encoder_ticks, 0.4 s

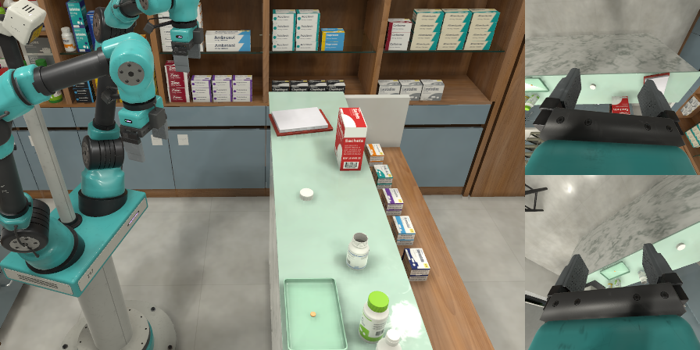R joints -29 13 72 -17 103 31, 500 -219 346, 2 2 -100, 9 100 2, 87. L joints -40 10 73 -16 110 41, 433 159 385, 0 0 -100, -9 100 0, 91. Camera 993 -976 903, -23 77 -60, 96 28 0
1720,2194,2863,1849,3225,2401,87,1593,2163,2875,1864,3296,2516,91

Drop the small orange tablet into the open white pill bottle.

1805,2247,2851,1870,3096,2650,76,1661,2227,2890,1858,3201,2764,87
